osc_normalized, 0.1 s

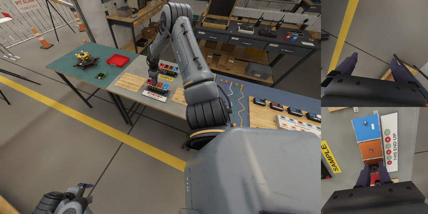R 268 -749 100, 0 0 -100, 32 95 0, 26. L 533 30 20, 0 0 -100, 0 100 0, 94. Base. Head -85 55. Camera 166 -72 716, 5 -57 -82, -100 -8 0

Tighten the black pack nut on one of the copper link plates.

[-0.005, 0.000, 0.000, 0.000, -0.001, 0.301, 0.44, 0.000, 0.000, 0.000, 0.000, 0.000, 0.000, -1.00, 0.000, 0.000, 0.000, 0.000, 0.000]
